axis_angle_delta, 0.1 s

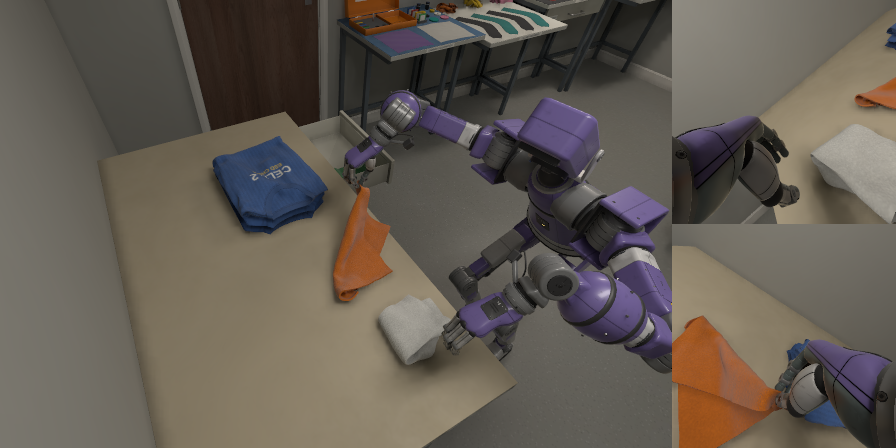R 563 -294 962, 0 0 -100, 98 -18 0, 0, tips 15 41 123, 21 55 125, 4 56 125, -12 50 122. L 618 216 947, 14 -2 -99, -98 17 -14, 43, tips 15 -18 124, 21 -76 126, 4 -76 126, -13 -76 122. Base. Camera 1046 420 1697, -34 -59 -73, -88 48 2

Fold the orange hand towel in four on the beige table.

right position: -0.4 -1.4 -1.6; rotation: 0.04 -0.02 1.00 5.1; thumb: 0.3 1.7 -0.7; index: -0.2 -1.2 -0.5; middle: 0.0 -0.5 -0.2; ring: 0.0 0.0 0.0
left position: 0.0 0.0 0.0; gripper: 4.3; thumb: 0.0 0.0 0.0; index: 0.0 0.0 0.0; middle: 0.0 0.0 0.0; ring: 0.0 0.1 0.0
